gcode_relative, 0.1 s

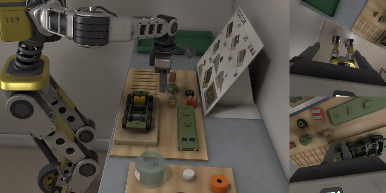R 414 -309 100, 0 0 -100, -31 -95 0, 24. L 307 152 342, 0 0 -100, 0 -100 0, 110. Base. Camera 178 -1336 662, 15 86 -50, 99 -16 1

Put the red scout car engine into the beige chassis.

T1 G91 G1 X23.8 Y2.1 Z-1.3 A0.2 B-0.1 C-1.6 S40.0
